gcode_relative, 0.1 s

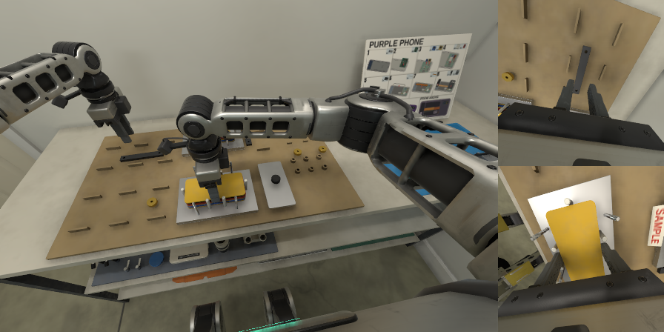R 405 29 69, 0 0 -100, 100 0 0, 73. L 600 271 109, 0 0 -100, 100 3 0, 27. Base. Head -10 50. Camera 116 -13 475, 63 -11 -77, -17 -99 0

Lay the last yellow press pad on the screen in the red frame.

T1 G91 G1 X-0.2 Y0.1 Z-2.9 A0.0 B0.0 C0.0 S62.4
